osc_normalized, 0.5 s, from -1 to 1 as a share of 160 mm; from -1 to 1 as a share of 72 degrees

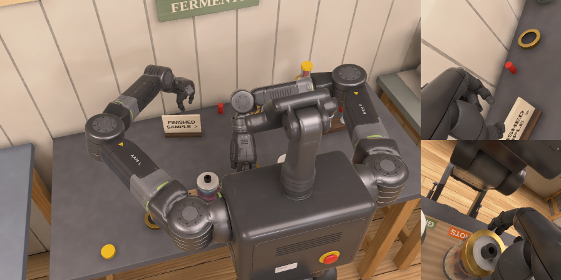R 290 8 141, -1 0 -100, -98 22 1, 80, tips 16 0 124, 24 94 126, 6 94 125, -10 40 66, -21 40 59. L 619 137 155, 0 1 -100, -71 70 0, 18, tips 15 -23 124, 16 -69 126, 7 -43 74, -10 -40 66, -21 -39 59. Base. Camera -426 250 1134, 65 -12 -75, -23 -97 -5

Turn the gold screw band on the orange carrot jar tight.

[0.002, 0.002, 0.002, -0.002, 0.004, 0.664, -0.45, -0.006, 0.031, 0.000, 0.000, -0.022, 0.000, 0.000, -0.045, -0.005, 0.000, 0.000, 0.000, 0.000, 0.000, 0.000, 0.000, 0.005, 0.000, 0.000, 0.000, 0.000, 0.62, 0.000, 0.000, 0.000, 0.000, 0.000, 0.000, 0.000, 0.000, 0.000, 0.000, 0.000, 0.000, 0.000, 0.000, 0.000, 0.000, 0.000, 0.000]
